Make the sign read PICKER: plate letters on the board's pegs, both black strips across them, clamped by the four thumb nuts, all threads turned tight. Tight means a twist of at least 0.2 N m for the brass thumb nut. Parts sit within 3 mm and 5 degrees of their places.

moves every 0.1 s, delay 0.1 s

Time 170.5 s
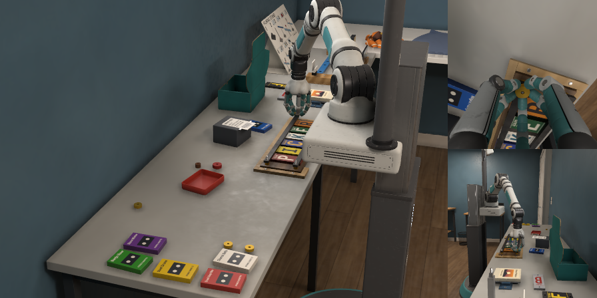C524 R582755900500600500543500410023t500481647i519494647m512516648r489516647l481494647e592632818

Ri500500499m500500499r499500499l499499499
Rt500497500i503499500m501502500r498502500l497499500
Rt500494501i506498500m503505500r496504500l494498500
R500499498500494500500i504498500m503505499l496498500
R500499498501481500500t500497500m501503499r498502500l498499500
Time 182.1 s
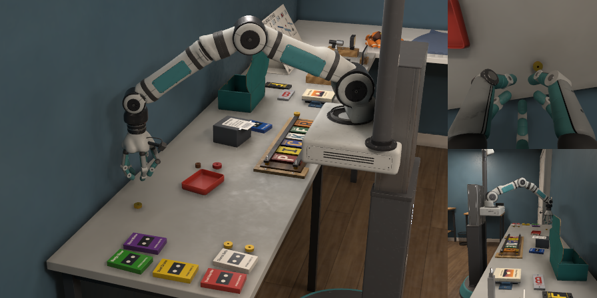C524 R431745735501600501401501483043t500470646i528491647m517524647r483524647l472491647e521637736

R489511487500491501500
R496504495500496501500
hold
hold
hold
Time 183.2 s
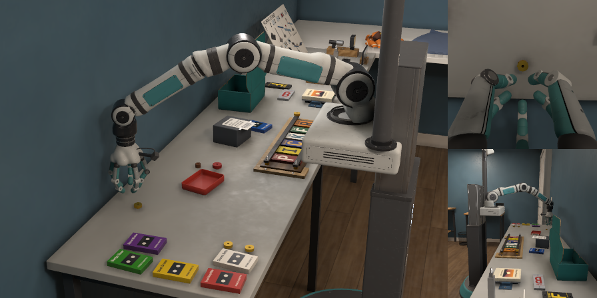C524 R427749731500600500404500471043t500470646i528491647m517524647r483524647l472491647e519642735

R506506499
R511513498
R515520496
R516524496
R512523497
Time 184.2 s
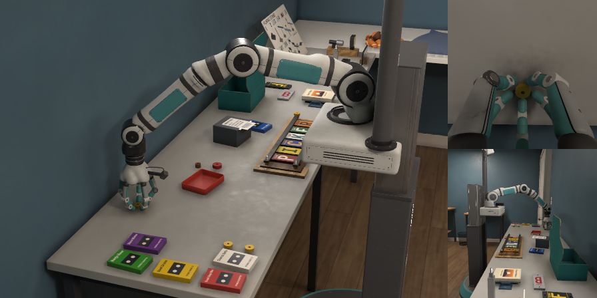C524 R433765728500600500404500471034t500474646i523492647m515520647r486520647l477492647e518645734

Rt500504500i495502500m497496500r503496500l505502500
Rt500504500i495502500m497495500r503496500l505501500
Rt500504500i495502500m497495500r503495500l505501500
Rt500504501i499500500m497495500r501499500l505502500
Rt500505500m500499499l501500499
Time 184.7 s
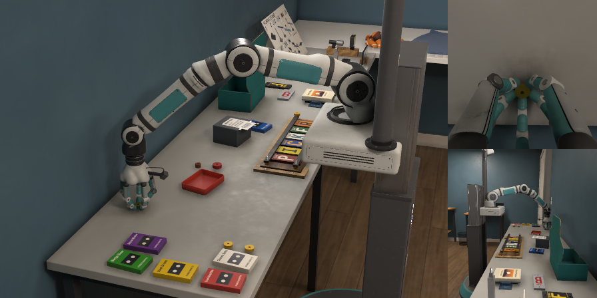C524 R433765728500600500404500471023t500480647i519494648m511515648r488516648l482494648e518645733

Rt500504498i491503496m495493496r506493496l507503496
Rt500508494i484506491m491487491r510487491l514504491
Rt500512492i479507487m487482487r513482487l519506488
R502498501i481507488m488484488r512483488l519506489
R502491501t500511494i482508489r512484489l518505490
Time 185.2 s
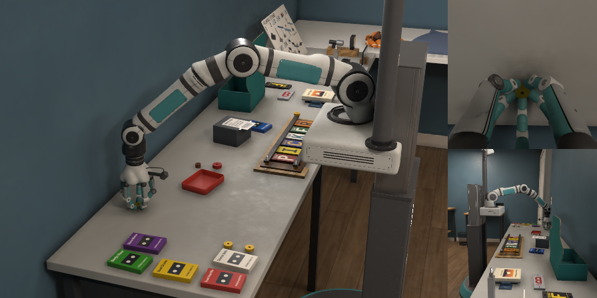C524 R433765728500600500404500471020t500481646i517493646m510514647r489514647l483495646e518645734

R501481501
R502467501500496500500
R504456504501491500500
R514452516501482500500
R525456529500473499500
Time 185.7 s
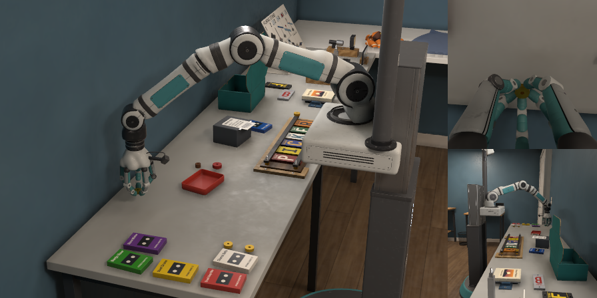C524 R436748731500600501410500457020t500481646i517494646m510514647r489514647l483494646e523631735

R533471539500467499500
R537487544500464500500
R539496545500463500500
R540498546500463499500
R540499546500463499500
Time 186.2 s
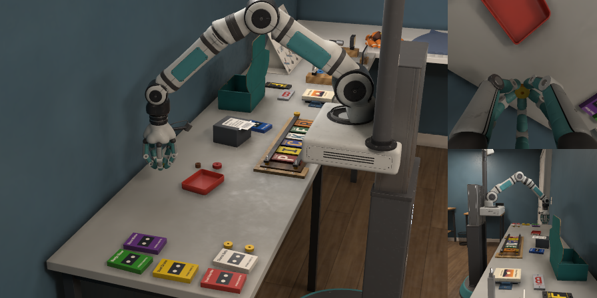C524 R456740754500600500456500410020t500481646i517494646m510514647r489514647l483494646e535613746

R539499546500462500500
R539499546501462500500i483509489r513485489
R540499546501463500500
R540499546501463499500
R539499546501463499500
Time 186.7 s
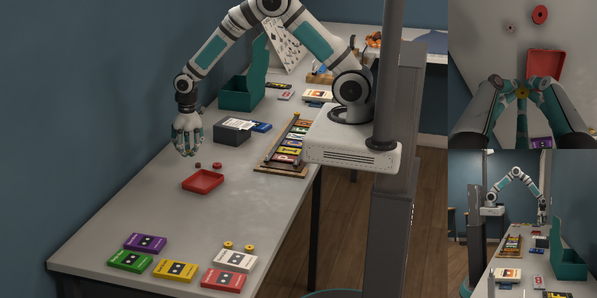C524 R478740779500600500525500403020t500481646i517494646m510514647r489514647l483494646e546604757

R537499543500464500500
R534498540500467500500
R527499531501474500500
R518499521501483500500
R510499510500491499500
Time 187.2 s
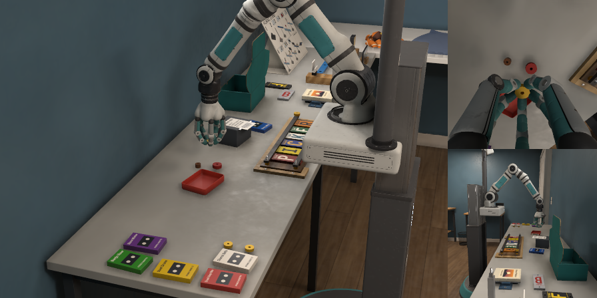C524 R494740797499600500570501429020t500481646i517494646m510514647r489514647l483494646e553601765

R504499503
hold
hold
hold
B499499500
B492497500
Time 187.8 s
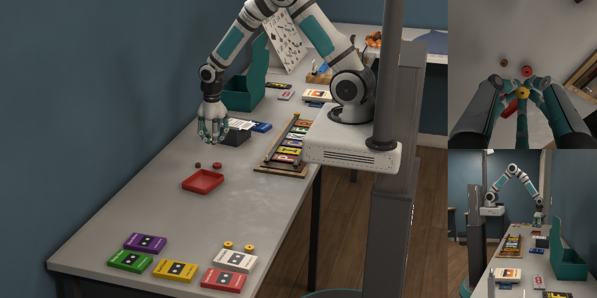C524 R494740798500600500572500431020t500481646i517494646m510514647r489514647l483494646e554601766

B480494500
B467491500
Ri483510490m489484489 B455488500
B447486500
R501499501 B443485500
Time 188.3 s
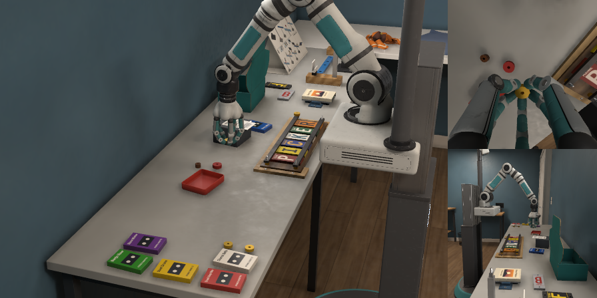C524 R515740796500600500572500431020t500481646i518494647m510514647r489514647l483494646e574600764

B443484500
B448485500
B456488500
B466491500
B478494500
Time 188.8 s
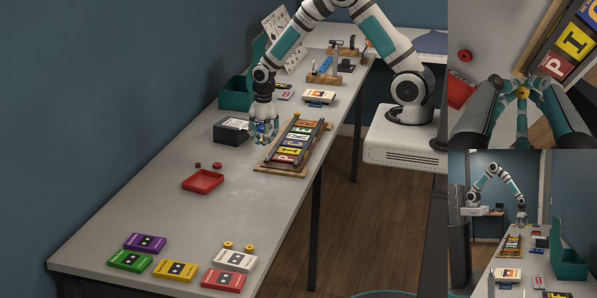C524 R542739794500600500572500431020t500481646i518494647m510514647r489514647l483494646e601601761

hold
hold
hold
hold
hold
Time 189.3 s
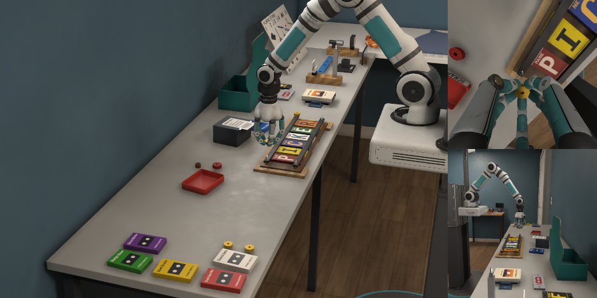C524 R543740794500600500572500431020t500481646i518494647m510514647r489514647l483494646e603601761

R502500500i483510489m490484489r514486489 B500500500
R500509502
R499518504500501500500
R500524505
R500525505500501501500
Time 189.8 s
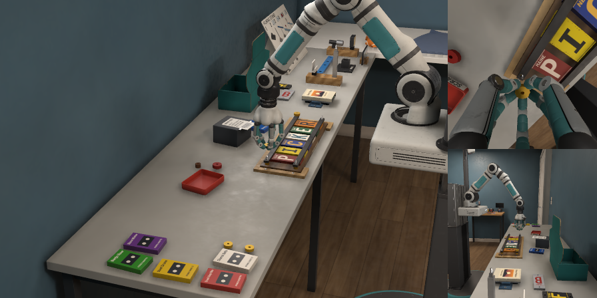C524 R543747795501600500572500430020t500481646i518494647m510514647r490515647l483495646e599605764

R500519503
R501512501
hold
R502501499
hold
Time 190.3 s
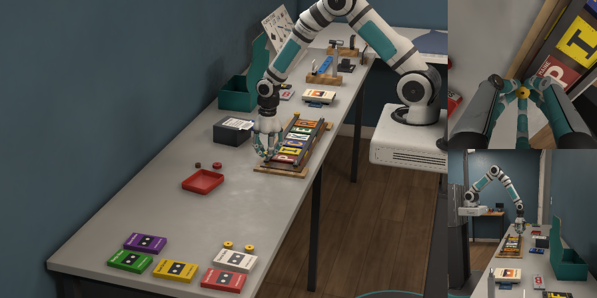C524 R543753796500600500571500430020t500481646i518494647m510514647r490515647l483495646e596608766

hold
R501498500
R501494499r512485489
hold
R501497500
R500501500
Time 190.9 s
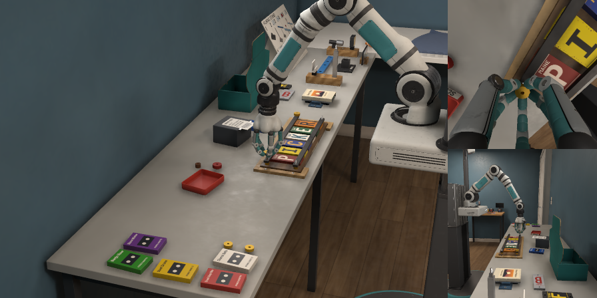C524 R543751796500600500571500430020t500482646i518494647m510514647r489515647l483495646e597608765

R500503500
R501504500
R501503501
hold
hold
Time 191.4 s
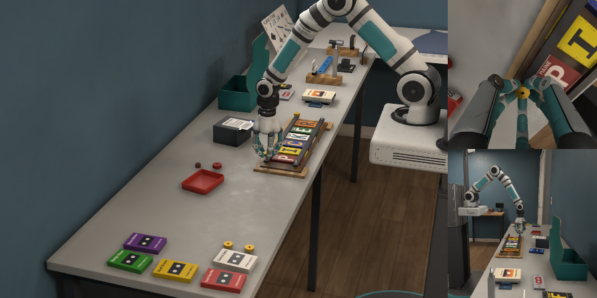C524 R542753796500600500571500430020t500482646i517494647m510514647r489515647l483495646e596608766

R501498501
R501494501
hold
hold
R501501500
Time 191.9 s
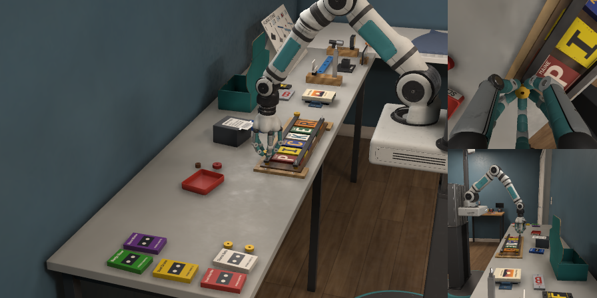C524 R542751796500600500571500430020t500482646i518494647m510514647r489515647l483495646e597608766

R501503500
R501504500
R501503500
hold
hold
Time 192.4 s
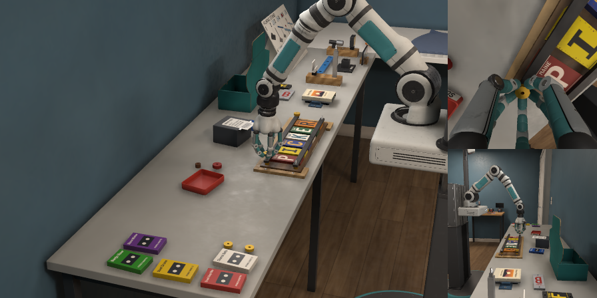C524 R542753796500600500571500430020t500482646i518494647m510514647r489515647l483495646e596608766

R501492500
R501483500
R501478500
R502479500
R501487500
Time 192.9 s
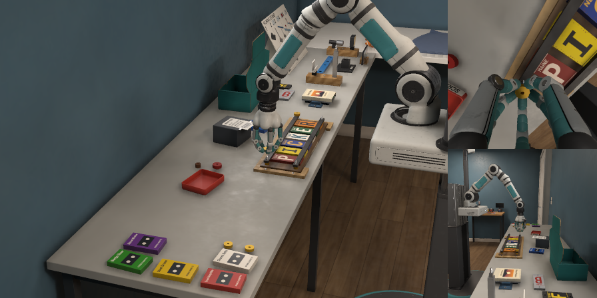C524 R542746796500600500571500430020t500482646i518494647m510514647r489515647l483495646e600604764

R501495500
hold
Ri483511488l517505490
hold
hold
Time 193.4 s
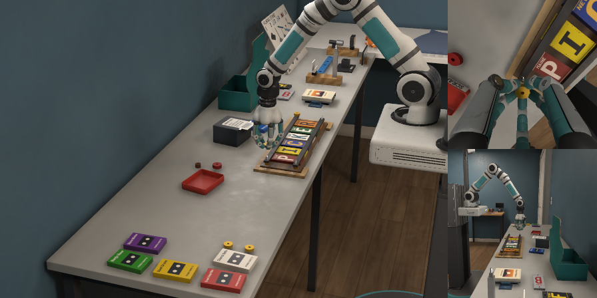C524 R542744796500600500571500430020t500482646i518495647m510514647r489515647l483495646e600603763

hold
R500499500
hold
hold
hold
R502507500
